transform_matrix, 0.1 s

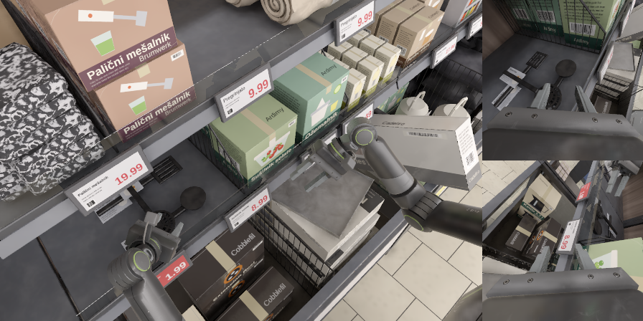R 587 -109 1196, 24 73 -64, 66 36 66, 50. L 718 245 1226, 49 -61 -62, -86 -45 -24, 50. Camera 271 322 2039, 47 -34 -81, -65 -76 -6
right matrix: -0.713 0.658 0.243 0.587 0.581 0.361 0.729 -0.109 0.392 0.661 -0.639 1.196; gripper: 0.050
left matrix: 0.133 -0.861 0.491 0.718 -0.652 -0.449 -0.611 0.245 0.747 -0.239 -0.621 1.226; gripper: 0.050

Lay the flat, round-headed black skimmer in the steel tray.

right matrix: -0.616 0.750 0.242 0.583 0.624 0.277 0.731 -0.094 0.481 0.601 -0.638 1.208
left matrix: 0.284 -0.767 0.576 0.739 -0.555 -0.621 -0.554 0.250 0.782 -0.162 -0.602 1.226
